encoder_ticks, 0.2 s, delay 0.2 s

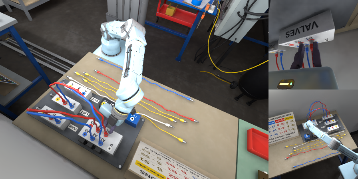R joints -55 55 -41 56 -7 61 27, 686 379 85, 56 -14 -82, 22 98 -1, 24. Torso joints 412. Camera 832 500 665, -54 -17 -82, -43 90 9
1427,2676,1576,2681,1968,2739,2359,24,412

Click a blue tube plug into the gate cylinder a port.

1378,2619,1583,2726,1919,2808,2287,24,412
